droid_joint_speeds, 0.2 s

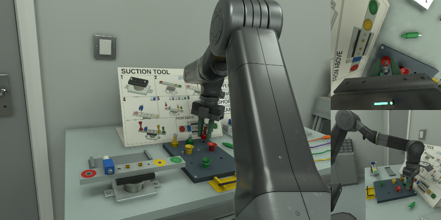R joints 17 52 51 0 77 -138, 662 -250 46, 0 0 -100, -85 -52 0, 25. Torso joints 374. Base. Camera 18 194 364, 88 -38 -29, -37 -92 7

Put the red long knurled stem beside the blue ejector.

[-0.10, -0.25, 0.08, 0.00, 0.16, -0.32, 1.00, 0.000, 0.000, 0.000, 0.00]
